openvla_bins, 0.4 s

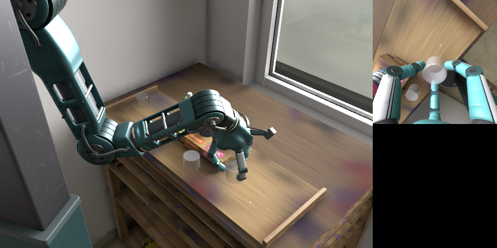R 126 114 948, 14 79 59, -69 51 -52, 47, tips 0 -32 153, 28 16 152, -28 16 152. Base. Camera 769, -2 -81 -59

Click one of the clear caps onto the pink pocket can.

125 61 146 136 128 109 56 128 128 128 128 128 128 128 128 128 128 128 128
